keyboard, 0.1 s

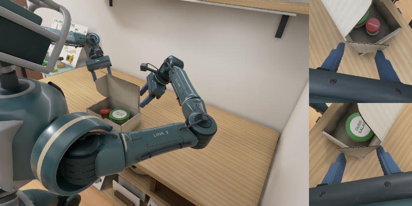R -21 448 780, -55 82 15, -15 -27 95, 60. L -208 451 915, 33 83 -46, -94 26 -21, 60. Base. Camera 597, 4 51 86, 100 -8 0

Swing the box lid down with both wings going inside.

R> a7 w3 L> d5 s6
